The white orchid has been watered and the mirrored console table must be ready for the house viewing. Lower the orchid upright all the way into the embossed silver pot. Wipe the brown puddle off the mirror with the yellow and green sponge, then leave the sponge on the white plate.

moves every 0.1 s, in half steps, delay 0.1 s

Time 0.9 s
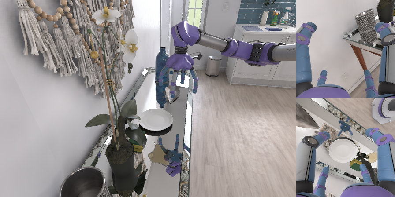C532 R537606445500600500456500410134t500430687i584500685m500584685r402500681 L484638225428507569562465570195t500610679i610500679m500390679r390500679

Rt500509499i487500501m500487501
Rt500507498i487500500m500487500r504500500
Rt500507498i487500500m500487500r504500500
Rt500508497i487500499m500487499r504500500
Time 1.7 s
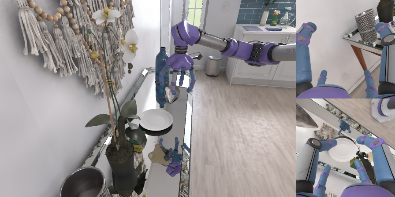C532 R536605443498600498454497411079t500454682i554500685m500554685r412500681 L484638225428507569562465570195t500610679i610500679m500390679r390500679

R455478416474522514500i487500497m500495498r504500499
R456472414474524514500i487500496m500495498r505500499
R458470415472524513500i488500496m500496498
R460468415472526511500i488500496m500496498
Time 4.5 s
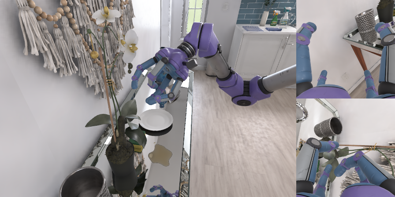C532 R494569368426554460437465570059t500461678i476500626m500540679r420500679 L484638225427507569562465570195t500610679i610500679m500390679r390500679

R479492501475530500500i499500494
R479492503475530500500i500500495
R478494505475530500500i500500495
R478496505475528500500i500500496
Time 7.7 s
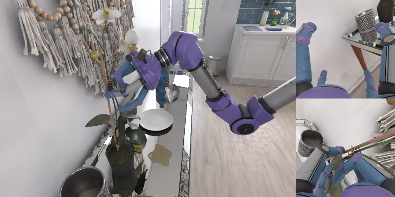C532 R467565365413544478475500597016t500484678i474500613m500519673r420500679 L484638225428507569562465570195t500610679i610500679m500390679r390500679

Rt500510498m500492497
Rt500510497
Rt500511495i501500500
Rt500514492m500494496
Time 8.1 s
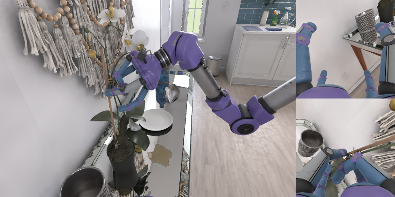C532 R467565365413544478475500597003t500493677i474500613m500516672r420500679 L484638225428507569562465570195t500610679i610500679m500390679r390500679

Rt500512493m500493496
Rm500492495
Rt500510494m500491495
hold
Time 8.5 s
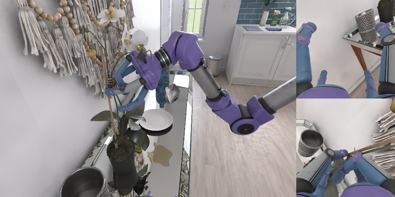C532 R467565365413544478475500597002t500496677i475500613m500518673r420500679 L484638225428507569562465570195t500610679i610500679m500390679r390500679

hold
R500496500
R500492500
R500484500
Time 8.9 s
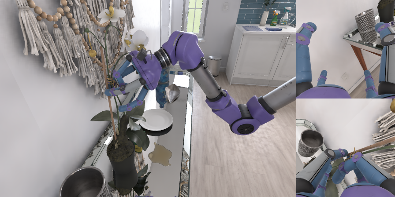C532 R467565365413544478476500597002t500495677i475500613m500517672r420500679 L484638225428507569562465570195t500610679i610500679m500390679r390500679

R500474500500498500500
R500466500
R500458500500498500500
R502450500500498500500
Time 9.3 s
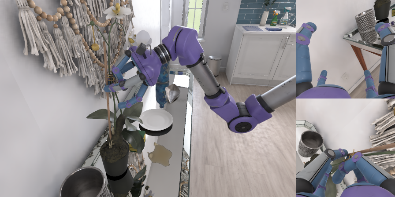C532 R467561365413544477475500597002t500496677i475500613m498517673r420500679 L484638225427507569562465570195t500610679i610500679m500390679r390500679

R502446500500498500500
R499442498500496500500
R496440493500496500500
R494440490500494500500
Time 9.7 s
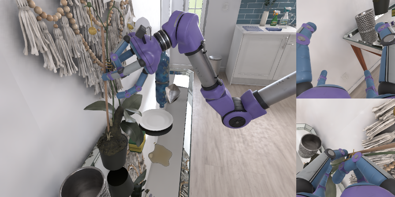C532 R467550365414544476473500596002t500496677i475500613m498518673r420500679 L484638225427507569562465570195t500610679i610500679m500390679r390500679

R494440484500492500500
R489442479500492500500
R485448471500492500500
R480454466500490502500
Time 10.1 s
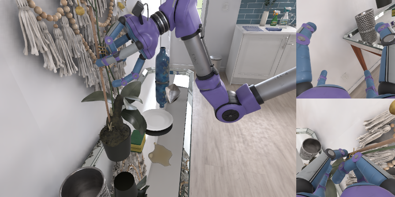C532 R465538362415544471468500595002t500496677i475500613m498518673r420500679 L484638225427507568562465570195t500610679i610500679m500390679r390500679

R476462459500486502500
R473470454500486500500
R472478449500486500500
R472486447500486502500
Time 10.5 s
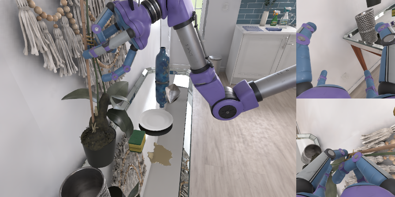C532 R460530353418544464460500592002t500496677i475500613m498518673r420500679 L484638225427507568562465570195t500610679i610500679m500390679r390500679

R470492447500486502500
R470494447500486502500
R474498450500486500500
R477498455500488500500
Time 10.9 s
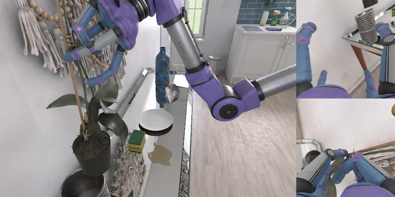C532 R454529342422544455451500587002t500496677i475500613m498518673r420500679 L484638225427507568562465570195t500610679i610500679m500390679r390500679

R479498462500490502500
R482498466500492502500
R486498476500492500500
R490498481
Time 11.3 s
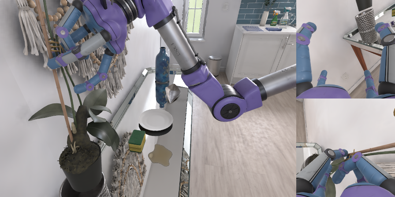C532 R449529333426544449444500583002t500496677i475500613m498518673r420500679 L484638225427507568562465570195t500610679i610500679m500390679r390500679

R493498488500496502500
R496498491
hold
hold
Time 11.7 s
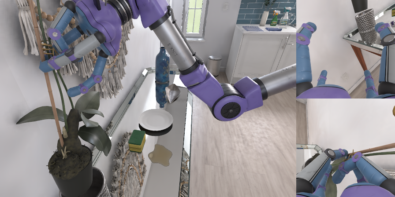C532 R448529330427544447441500581002t500496677i475500613m498518673r420500679 L484638225427507568562465570195t500610679i610500679m500390679r390500679

R500498500
hold
hold
hold
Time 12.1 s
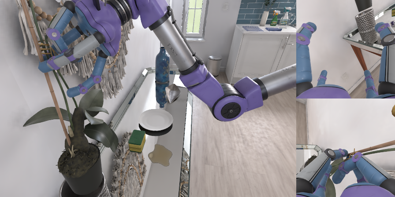C532 R447529329427543447441500581002t500496677i475500613m498518673r420500679 L484638225428507569562465570195t500610679i610500679m500390679r390500679

R498500500
R496502499
R494504499
R494504499
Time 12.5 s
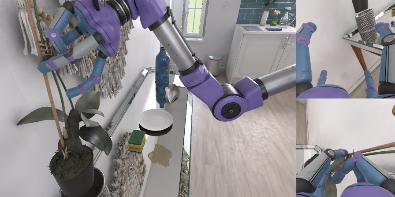C532 R447529329427543447441500581002t500496677i475500613m498518673r420500679 L484638225427507569562465570195t500610679i610500679m500390679r390500679

R495504497
R497504497
R497504497
R494504499
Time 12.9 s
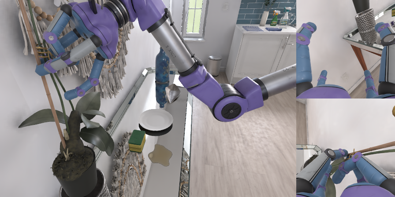C532 R446530329427543447441500581002t500496677i475500613m498518673r420500679 L484638225427507569562465570195t500610679i610500679m500390679r390500679

R494504499
R494504499
R495504497
R495506497
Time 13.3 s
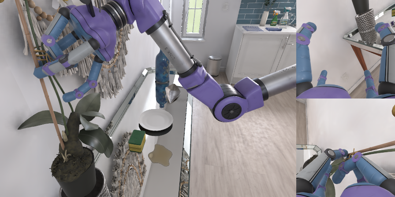C532 R445531328427543447441500581002t500496677i475500613m498518673r420500679 L484638225428507569562465570195t500610679i610500679m500390679r390500679

R496508499
R500508500
R502510500
R502510500
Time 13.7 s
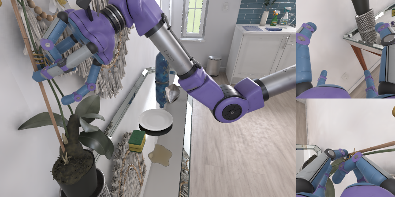C532 R444533328427543447441500581002t500496677i475500613m498518673r420500679 L484638225428507569562465570195t500610679i610500679m500390679r390500679

R500506500
hold
hold
hold
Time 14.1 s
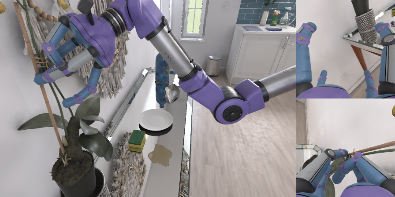C532 R444535328427543447441500581002t500496677i475500613m498518673r420500679 L484638225428507569562465570195t500610679i610500679m500390679r390500679

R502514500
R502532500
R502548500
R502554500
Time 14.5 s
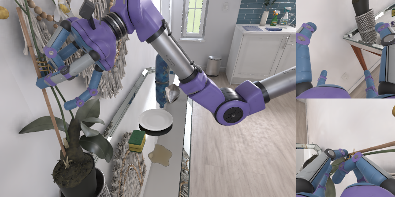C532 R444538328427544447441500581002t500496677i475500613m498518673r420500679 L484638225428507569562465570195t500610679i610500679m500390679r390500679

R504558501
R504558501
R504558501
R502554500
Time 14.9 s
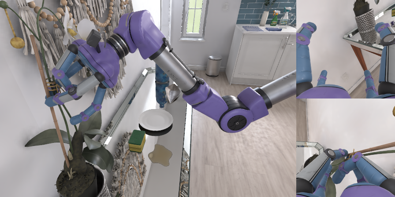C532 R444550328427543447441500581002t500496677i475500613m498518673r420500679 L484638225428507569562465570195t500610679i610500679m500390679r390500679

R502546500
R502534500
R502526500
R500518500
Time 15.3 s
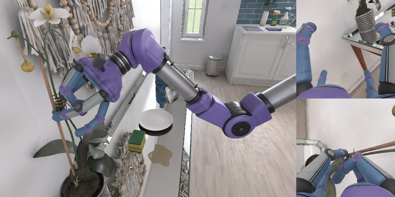C532 R445560328427543447441500581002t500496677i475500613m498518673r420500679 L484638225428507569562465570195t500610679i610500679m500390679r390500679

R500510500502500499500
hold
hold
Rt500486507m500505500
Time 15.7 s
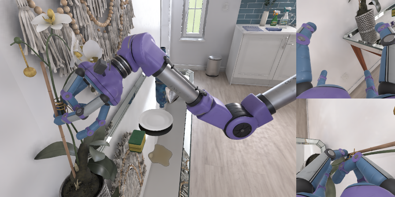C532 R445562328427544447441500581002t500496677i475500613m499518673r420500679 L484638225427507569562465570195t500610679i610500679m500390679r390500679

Rt500490503
Rt500490503m500505500
R500502500t500490502m500505500
Rt500490502m500505499
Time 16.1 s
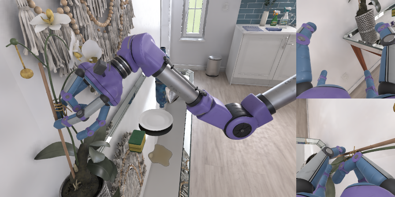C532 R445563328427544447441500581016t500486680i475500613m499521672r420500679 L484638225428507569562465570195t500610679i610500679m500390679r390500679

Rt500490501m500505499
Rt500492500m500505499
Rt500494498m500505499
Rt500495498m500505499
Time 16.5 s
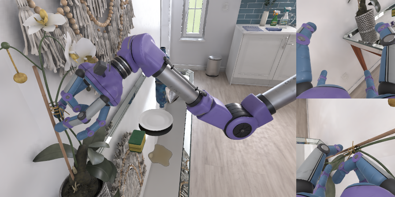C532 R445563328427544447441500581032t500475682i475500613m499527671r420500679 L484638225428507569562465570195t500610679i610500679m500390679r390500679

Rt500493499m500505499
Rt500489501m500505499
Rt500488501m500506499
Rt500487501m500506500
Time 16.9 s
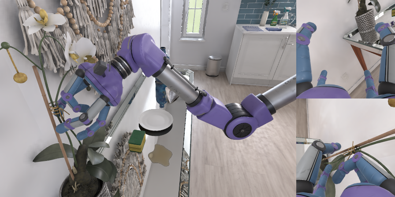C532 R445563328427544447441500581046t500466681i475500613m499532670r420500679 L484638225428507569562465570195t500610679i610500679m500390679r390500679

R512500503t500485497i534500547m501519509r528500500
R534500511t500480497i580500563m501529509r516500500
R561500513t500480498i580500558m501527508r511500500
R585500505i556500525
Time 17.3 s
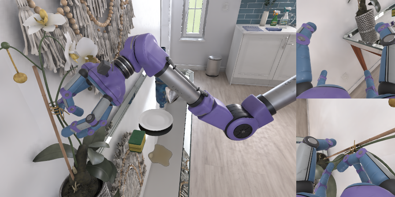C532 R448563329427544447441500581082t500448679i498500651m499549677r436500679 L484638225428507569562465570195t500610679i610500679m500390679r390500679

R602500495i536500507
R614502492i518500502m500502500
R604520506499506496500i512500502
R581550529501516490500
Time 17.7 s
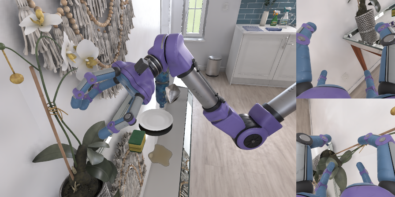C532 R468563329427544448442499581112t500434679i562500679m500566679r435500679 L484638225428507569562465570195t500610679i610500679m500390679r390500679

R557572550502524484500
R542582562503528482500
R532584570504528485500
R524584576504528485500
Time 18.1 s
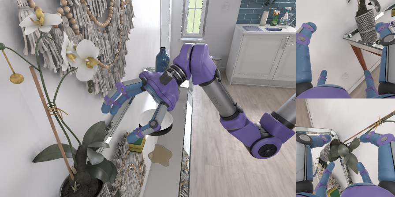C532 R482576339423550460455503589112t500434679i566500679m500566679r435500679 L484638225428507569563465570195t500610679i610500679m500390679r390500679

R519580579504528485500
R516578581504526485500
R514578582503526486500
R512578584503526486500
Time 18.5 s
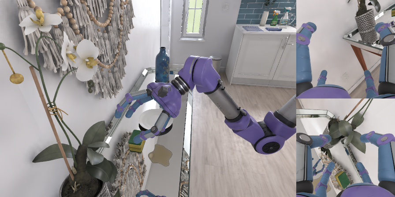C532 R486593356423559476474505597112t500434679i566500679m500566679r435500679 L484638225428507569562465570195t500610679i610500679m500390679r390500679

R510578583503526486500
R510578583503526486500
R512578582503528486500
R513578580503528486500
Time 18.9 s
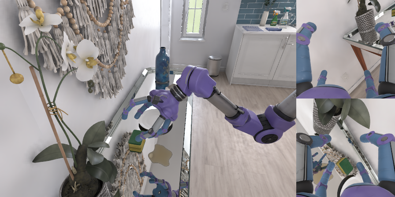C532 R488610374426567492493505600112t500434679i566500679m500566679r435500679 L484638225428507569562465570195t500610679i610500679m500390679r390500679

R513580578503528486500
R516580576503528486500
R518574569503526486500
R515562553503522488500
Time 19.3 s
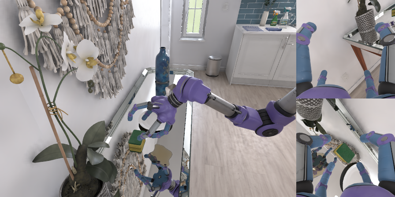C532 R492627391433574507514503599112t500434679i566500679m500566679r435500679 L484638225428507569562465570195t500610679i610500679m500390679r390500679

R512542534502514492500
R507520514
hold
hold
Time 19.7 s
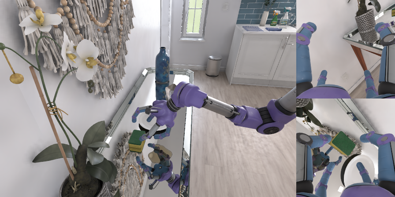C532 R494636399439578515524501597112t500434679i566500679m500566679r435500679 L484638225428507569562465570195t500610679i610500679m500390679r390500679

hold
Rt500501500i494500500m500499500r506500502
Rr505500502
Rr510500500
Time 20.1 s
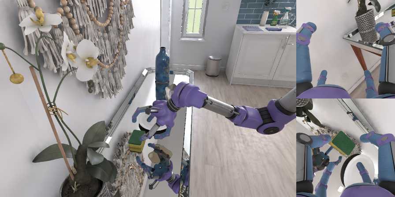C532 R494636399439578515524500597112t500434679i566500679m500566679r435500679 L484638225428507569562465570195t500610679i610500679m500390679r390500679

Rr512500498
Rr512500498
Rr512500498
Rr512500497
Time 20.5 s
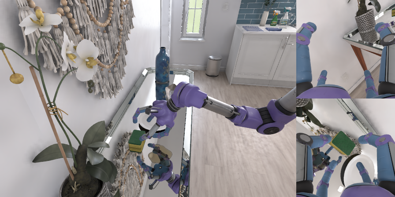C532 R494636399439578515524500597111t500435679i561500679m500565679r448500679 L484638225428507569562465570195t500610679i610500679m500390679r390500679

Rr512500497
Rr512500496
Rr512500496
Rr511500496
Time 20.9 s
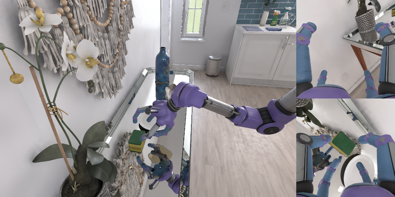C532 R494636399439578515524500597111t500435679i561500679m500565679r462500676 L484638225428507569562465570195t500610679i610500679m500390679r390500679

Rr511500495
Rr511500495
R496504501r511500495
R489512501r510500494
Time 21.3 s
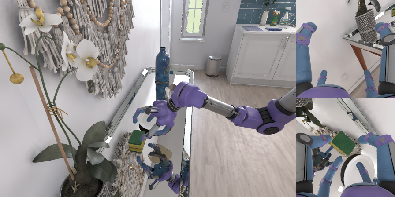C532 R494636399439578515524500597111t500435679i561500679m500565679r475500670 L484638225428507569562465570195t500610679i610500679m500390679r390500679

R485518502r510500494
R485520502r510500494
R484520504r510500493
R486520505r509500493
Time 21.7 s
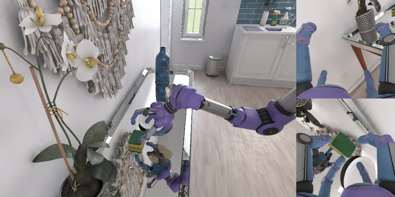C532 R491639399439578515524501597111t500435679i561500679m500565679r487500664 L484638225427507568562465570195t500610679i610500679m500390679r390500679

R484518504r509500493
R484518504r509500493
R484518504r508500492
R485520502r508500492
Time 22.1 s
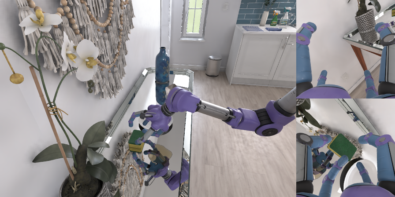C532 R488644400439578515524501597111t500435679i561500679m500565679r498500656 L484638225427507568562465570195t500610679i610500679m500390679r390500679

R485520502r508500492
R487522503r507500492
R489522503r507500491
R491522502r507500491
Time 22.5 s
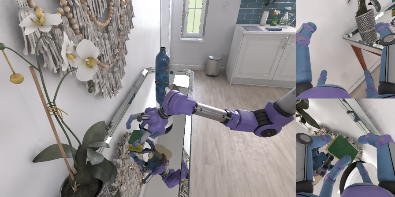C532 R485648401439578515524501597111t500435679i561500679m500565679r507500646 L484638225427507568562465570195t500610679i610500679m500390679r390500679

R491522502r506500491
R493524502r506500491
R493518502r506500491
Rr505500491
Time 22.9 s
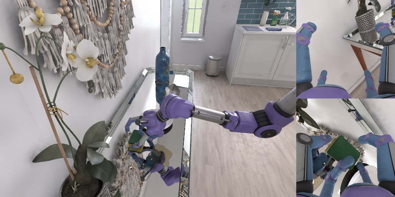C532 R483653401439578515524501597111t500435679i561500679m500565679r514500636 L484638225427507569562465570195t500610679i610500679m500390679r390500679

Rr505500491
Rr504500490
Rr504500490
Rt500514500m500490500r504500491
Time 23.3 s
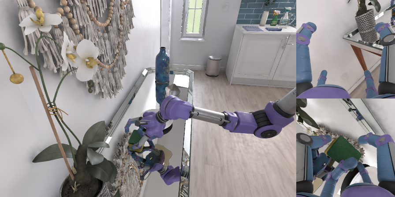C532 R483654402439578515524500597111t500435679i561500679m500565679r520500625 L484638225428507569562465570195t500610679i610500679m500390679r390500679

Rm500491500r504500492
Rt500514500m500491500
Rt500510499m500492500r502500496
Rt500508500m500492500
